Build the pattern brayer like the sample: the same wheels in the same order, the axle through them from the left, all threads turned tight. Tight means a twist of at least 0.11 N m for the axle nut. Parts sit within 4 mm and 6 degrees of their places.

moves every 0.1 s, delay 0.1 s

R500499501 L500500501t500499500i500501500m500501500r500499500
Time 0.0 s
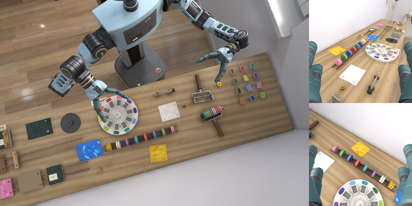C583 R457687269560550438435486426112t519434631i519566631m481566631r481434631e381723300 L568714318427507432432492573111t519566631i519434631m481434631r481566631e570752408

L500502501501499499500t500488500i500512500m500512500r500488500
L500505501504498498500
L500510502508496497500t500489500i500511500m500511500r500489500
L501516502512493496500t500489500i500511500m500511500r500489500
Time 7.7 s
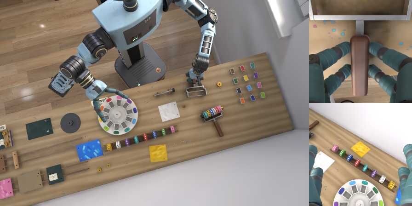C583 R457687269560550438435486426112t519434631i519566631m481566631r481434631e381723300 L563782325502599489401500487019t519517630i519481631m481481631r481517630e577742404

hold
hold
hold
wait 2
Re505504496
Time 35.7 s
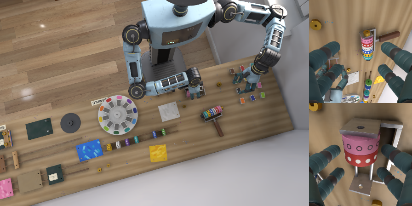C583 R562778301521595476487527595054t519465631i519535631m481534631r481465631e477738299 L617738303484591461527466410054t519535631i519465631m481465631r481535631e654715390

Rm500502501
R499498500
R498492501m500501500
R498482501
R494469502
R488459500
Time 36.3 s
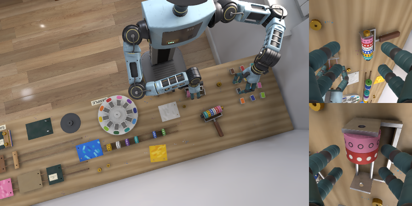C583 R562775301521595476487527595054t519465631i519535631m481535631r481464631e477736298 L617738302484591461527466410054t519535631i519465631m481465631r481535631e654715390

R474457491
R460461480500499500500
R448472470499499500500
R441482464499498500500
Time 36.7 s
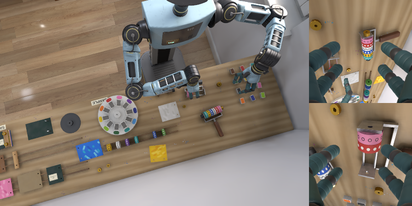C583 R554763298522595476487527595054t519465631i519535631m481535631r481464631e468732295 L618738303484591461527465410054t519535631i519465631m481465631r481535631e654715390

R437490460499498500500
R436495459499498500500
R436498459499498500500
R436499459498498501500
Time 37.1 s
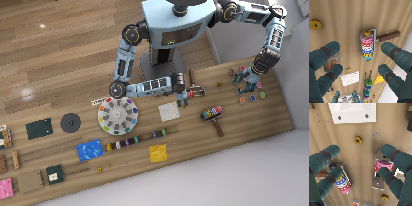C583 R535759285523594476485528595054t519465631i519535631m481535631r481464631e447728299 L617738302484591461527465410054t519535631i519465631m481465631r481535631e654715390

R436499459498498501500
R436499459498498500500
R437499460499498500500
R436499460499498500500
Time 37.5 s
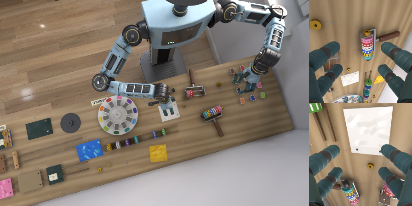C583 R518759273523594476482529594054t519465631i519535631m481535631r481464631e433723306 L617738302484591461527465410054t519535631i519465631m481465631r481535631e654715390

R437499460498498500500
R437499459498498500500
R437499459498498500500
R436499460498498501500
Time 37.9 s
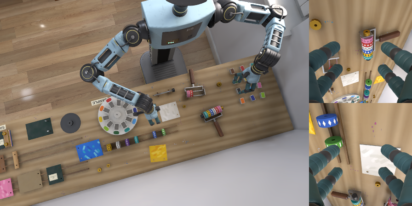C583 R498759260524594475480530593054t519465631i519535631m481535631r481464631e421717315 L617738302484591461526465410054t519535631i519465631m481465631r481535631e654715390

R436499460498498501500
R437499460498498501500
R437500460498498500500
R437501460498498500500
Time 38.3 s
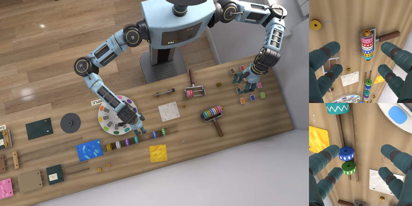C583 R476759245525594475477531592054t519465631i519535631m481535631r481464631e416713320 L617738302484591461526465410054t519535631i519465631m481465631r481535631e654715390

R437504460
R439507461498498501500
R446514465
R454520470499499501500
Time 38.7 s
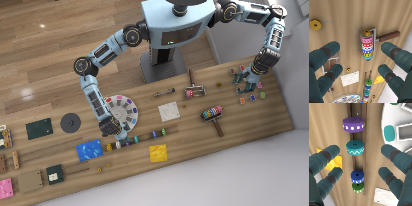C583 R458760234526593474476532591054t519465631i519535631m481535631r481464631e416713320 L617738302484591461526465410054t519535631i519465631m481465631r481535631e654715390

R465521478
R476519485e509505490
R486512492
hold
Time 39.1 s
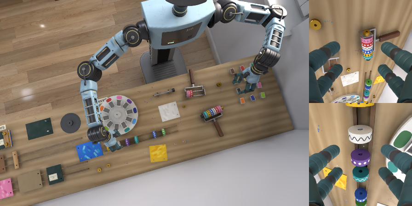C583 R445766225526593474475533591054t519465631i519535631m481535631r481464631e420716316 L617738302484591461526465410054t519535631i519465631m481465631r481535631e654715390

R498502500
hold
hold
hold
hold
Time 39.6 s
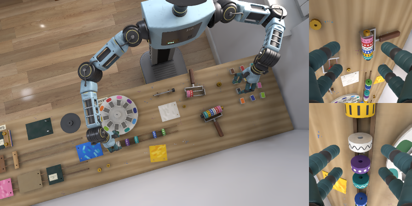C583 R444768224525593474474533591054t519465631i519535631m481535631r481464631e420716315 L617738302484591461526466410054t519535631i519465631m481465631r481535631e654715390

R501499501
R502499501
hold
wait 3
R503506499
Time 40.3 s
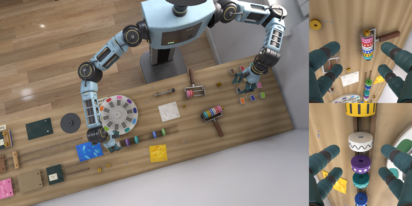C583 R444768224525593474474533591054t519465631i519535631m481535631r481464631e420716315 L617738302484591461526466410054t519535631i519465631m481465631r481535631e654715390

R505514497
R508522495
R509525494
R510525495
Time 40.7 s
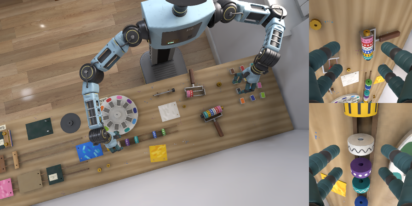C583 R446773223525593474474533591054t519465631i519535631m481535631r481464631e422717314 L617738302484591461526465410054t519535631i519465631m481465631r481535631e654715390

R508522495499501499500
R506515497
hold
hold
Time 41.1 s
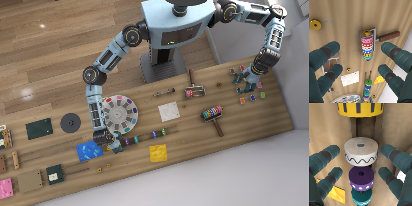C583 R448779221526593473475533591054t519465631i519535631m481535631r481464631e424720312 L617738302484591461526466410054t519535631i519465631m481465631r481535631e654715390

hold
hold
Rt500505500i500495500m500495500r500505500
hold
Rt500505500i500495500m500495500r500505500
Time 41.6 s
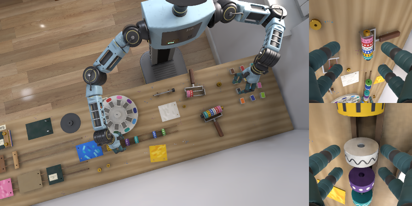C583 R449780221526593473476534591050t519467631i519533631m481533631r481466631e425721312 L617738302484591461526466410054t519535631i519465631m481465631r481535631e654715390

Rt500505500i500495500m500495500r500505500
Rt500503499i500495499r500505499
Rt500508498i500487497m500488498r500513497
Rt500512497i500480494m500481495r500519495
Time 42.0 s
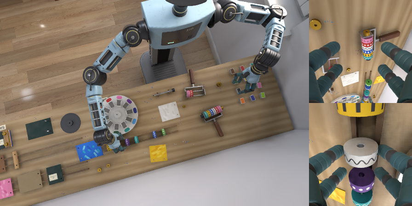C583 R448780221526593473476534591040t519472631i519528631m481527631r481474631e425721312 L617738302484591461526466410054t519535631i519465631m481465631r481535631e654715390

Rt500513497i500479494m500482495r500518495
Ri500482495m500489497r500510497
Rt500509498i500487497m500501500r500499500
R500498501t500507499i500490498m500507502r500493502
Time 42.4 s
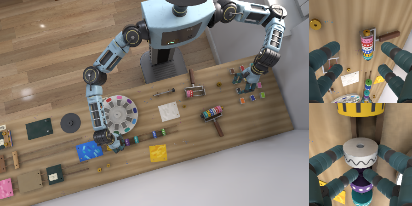C583 R449780221526593473476534591038t519473631i519527631m481511627r481489627e425721312 L617738302484591461526466410054t519535631i519465631m481465631r481535631e654715390

R500490501t500505499i500492499m500509503r500491503
R501480502t500504500i500493499m500508503r500492503
R505467505i500494499m500507502r500493502
R511457510t500503500i500495499m500505501
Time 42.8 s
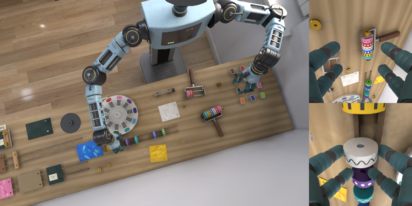C583 R449776221526593473476534591040t519472631i519528631m481519630r481481630e424720312 L617738302484591461526466410054t519535631i519465631m481465631r481535631e654715390

R525455518501500501500m500504501r500496501
R538458527501501501500t500503500i500496500m500503501
R550468535t500502500r500497501
R557479539501502500500m500502500
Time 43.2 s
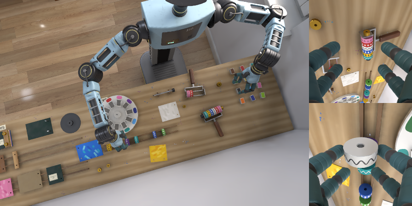C583 R457763226525593473476533591040t519472631i519529631m481524631r481476631e421716314 L617738302484591461526466410054t519535631i519465631m481465631r481535631e654715390

R561488542502502499500i500496499
R563495544502502499500
R564498544502502499500i500497499m500501500
R564500545502502500500
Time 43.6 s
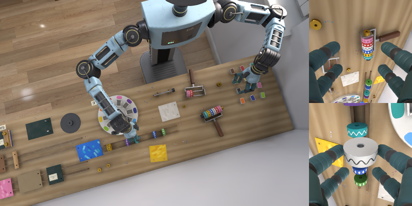C583 R475759239524593473478532592040t519472632i519529631m481525631r481475631e418714317 L617738302484591461526466410054t519535631i519465631m481465631r481535631e654715390

R564500545
R564500544502502500500
R564499544
R564499544502502499500e527513477
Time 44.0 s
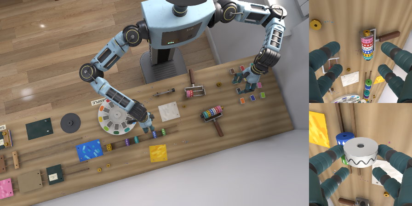C583 R495759253523594474480531593041t519472632i519529631m481526631r481475631e421717314 L617738302484591461526466410054t519535631i519465631m481465631r481535631e654715390

R563499543
R563499543501502499500r500499500
R562499543501502500500
R562499544501502500500
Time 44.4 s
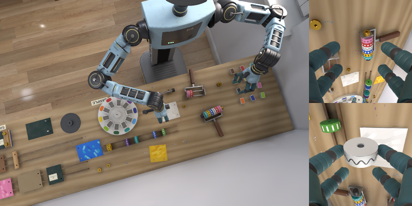C583 R515759266522594475482530594041t519472632i519529631m481526631r481474631e431721306 L617738302484591461526466410054t519535631i519465631m481465631r481535631e654715390

R562499543502502500500
R563499544
R562499543501502500500
R562500544501502500500
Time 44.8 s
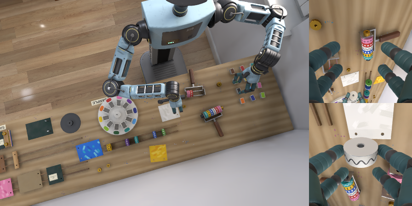C583 R535759279521595476484528595041t519472632i519529631m481526631r481474631e447726298 L617738302484591461526466410054t519535631i519465631m481465631r481535631e654715390

R562501543
R561504542501502499500
R555509539
R548513535
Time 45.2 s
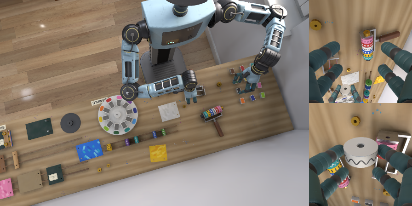C583 R555760293520595476487527595041t519472632i519529631m481526631r481474631e469729294 L617738302484591461527466410054t519535631i519465631m481465631r481535631e654715390

R536515527
R525514519
R514510511
hold
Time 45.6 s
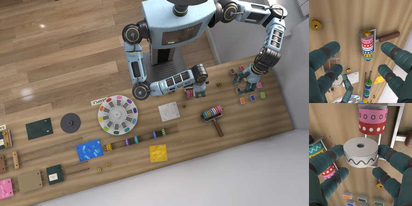C583 R567764301520595476487527595041t519472632i519529631m481526631r481474631e483731296 L617738303484591461527466410054t519535631i519465631m481465631r481535631e654715390

hold
hold
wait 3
R498499500
R497499500
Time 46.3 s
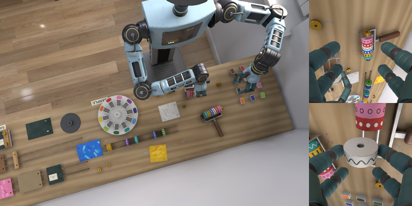C583 R568765302521595476487527595041t519472632i519529631m481526631r481474631e485732297 L617738303484591461527466410054t519535631i519465631m481465631r481535631e654715390

hold
hold
hold
hold
R498506501
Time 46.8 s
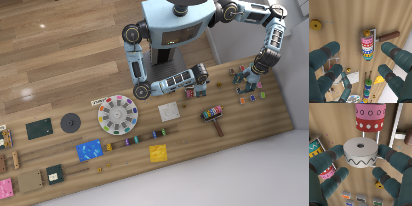C583 R568765302521595476487527595041t519472632i519529631m481526631r481474631e484732297 L617738303484591461527466410054t519535631i519465631m481465631r481535631e654715390

R498513501500501500500
R498520501
R498523500500502499500
R498524501
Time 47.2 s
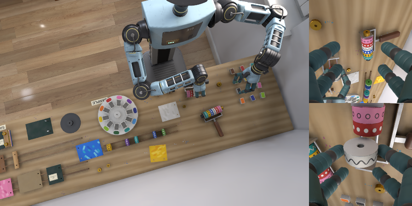C583 R568770302521595476488527596041t519472632i519529631m481526631r481474631e484733297 L617738303484591461527466410054t519535631i519465631m481465631r481535631e654715390

R498524501
R496520501
R495514500
R495508500
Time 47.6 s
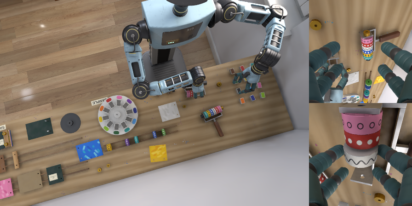C583 R567777302521595476489527596041t519472632i519529631m481526631r481474631e482736299 L617738303484591461527466410054t519535631i519465631m481465631r481535631e654715390

hold
hold
hold
hold
Rt500501500i500498500
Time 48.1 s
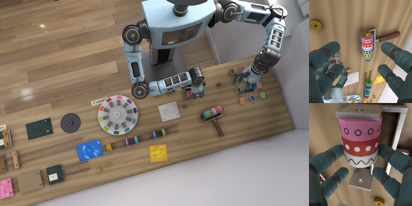C583 R566778301521595476489527596041t519472632i519529631m481526631r481474631e481737299 L617738303484591461527466410054t519535631i519465631m481465631r481535631e654715390

Rt500500499i500499500
Rt500498500i500502500m500502500r500498500
Rt500496500i500504500m500505500r500495500
Rt500492500i500508500m500509500r500491500
Rt500494500i500505500
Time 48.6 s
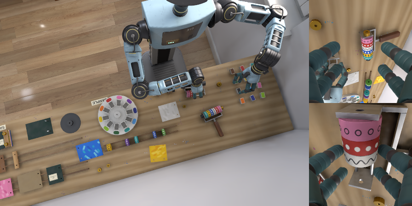C583 R566778301521595476489527596046t519469631i519531631m481528631r481471631e481737299 L617738303484591461527466410054t519535631i519465631m481465631r481535631e654715390

Rt500497500
hold
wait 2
R499495501
R499487501
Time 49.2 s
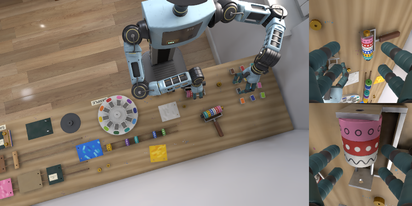C583 R566778301521595476489527596054t519465631i519535631m481535631r481465631e481737299 L617738303484591461527466410054t519535631i519465631m481465631r481535631e654715390

R496476501
R493464502
R484459495
R472459483500499500500
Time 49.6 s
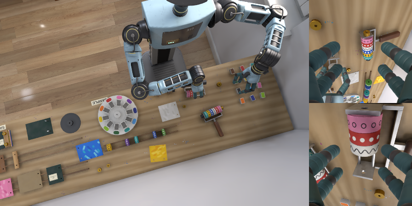C583 R565771302521595476489527596054t519465631i519535631m481535631r481465631e481735298 L617738302484591461527466410054t519535631i519465631m481465631r481535631e654715390

R461466469499498500500
R452476459499497500500
R448486453498496500500
R446493451498496500500
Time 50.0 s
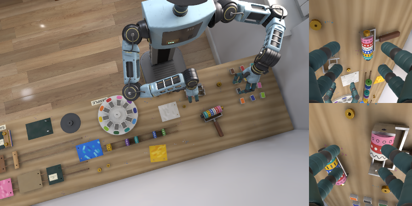C583 R554760292522594476487527595054t519465631i519535631m481535631r481465631e471730295 L617738302484591461527465410054t519535631i519465631m481465631r481535631e654715390

R446496451498496500500
R446498450498496501500
R446499450498496501500
R446499450497496501500
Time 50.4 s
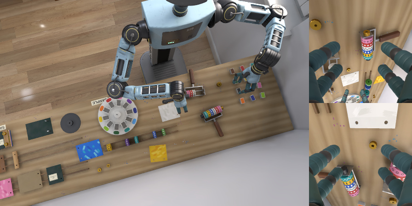C583 R537759276523594475482529594054t519465631i519535631m481535631r481465631e453727297 L617738302484591461527465410054t519535631i519465631m481465631r481535631e654715390

R446499450497496500500
R445500450497496500500
R445502451498496500500
R446505451498497500500
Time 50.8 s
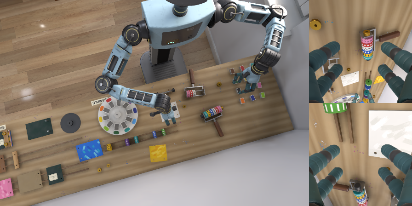C583 R521759260525593474478531592054t519465631i519535631m481535631r481465631e439723302 L617738302484591461527465410054t519535631i519465631m481465631r481535631e654715390

R450511454498498500500
R456517459498498500500
R464521468
R474520477
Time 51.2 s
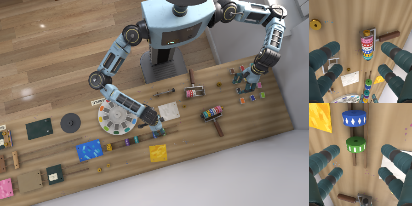C583 R505763245526593474475532591054t519465631i519535631m481535631r481465631e431721306 L617738302484591461527465410054t519535631i519465631m481465631r481535631e654715390

R483515486
hold
hold
hold
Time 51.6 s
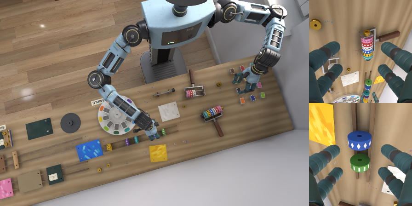C583 R500768240526593474475533591054t519465631i519535631m481535631r481465631e430722307 L617738302484591461526466410054t519535631i519465631m481465631r481535631e654715390

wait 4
R501499501
hold
hold
hold
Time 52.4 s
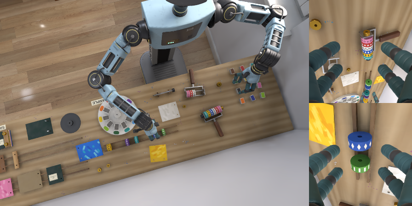C583 R500768240526593473475533591054t519465631i519535631m481535631r481465631e430722307 L617738302484591461526466410054t519535631i519465631m481465631r481535631e654715390

R502505500
R504510498
R505516496
R506519495
R506520495
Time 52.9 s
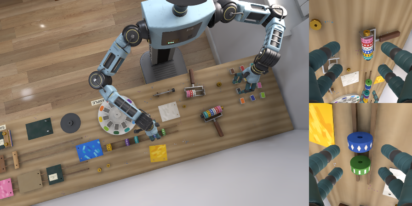C583 R501770240526593473475533591054t519465631i519535631m481535631r481465631e431723307 L617738302484591461526465410054t519535631i519465631m481465631r481535631e654715390

R507520495
R506519495
R505516496
R504510497
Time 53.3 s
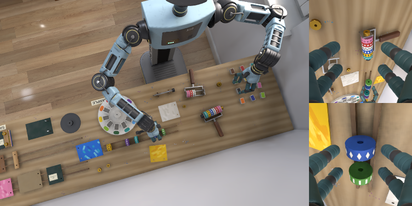C583 R503777238526593474475533591054t519465631i519535631m481535631r481465631e434726306 L617738302484591461526465410054t519535631i519465631m481465631r481535631e654715390

R502505499
hold
hold
hold
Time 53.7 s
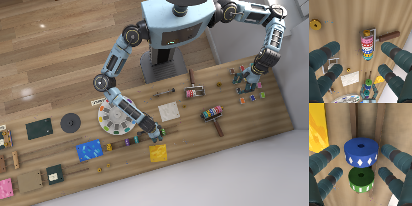C583 R504780237526593473475533591054t519465631i519535631m481535631r481465631e435727305 L617738302484591461526466410054t519535631i519465631m481465631r481535631e654715390

Rt500510500i500492500
hold
Ri500492500
Ri500495499
Rt500504499i500492499
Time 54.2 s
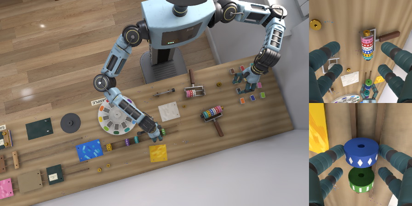C583 R504780237526593473475533591041t519473632i519530632m481535631r481465631e436727305 L617738302484591461527466410054t519535631i519465631m481465631r481535631e654715390

Rt500505498i500491498
Rt500507498
Rt500508498i500491498
Rt500509498
hold
